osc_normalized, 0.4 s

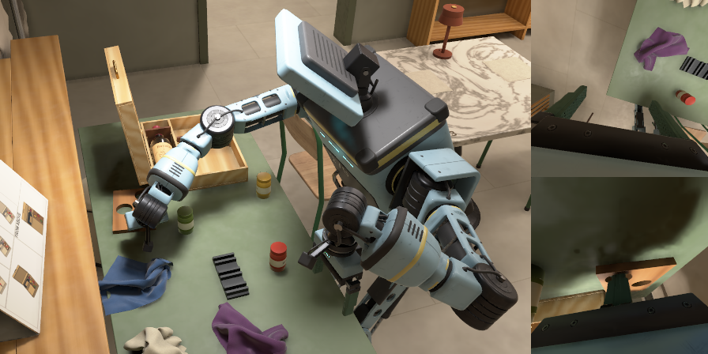R 639 -242 19, -4 -65 -76, 100 -5 0, 0. L 400 381 284, 0 0 -100, 0 -100 0, 110. Base. Camera 888 1020 1192, -35 -70 -62, -90 43 3

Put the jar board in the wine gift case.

[0.005, 0.181, -0.004, 0.081, 0.001, 0.001, 1.00, 0.000, 0.000, 0.000, 0.000, 0.000, 0.000, -1.00, 0.000, 0.000, 0.000]
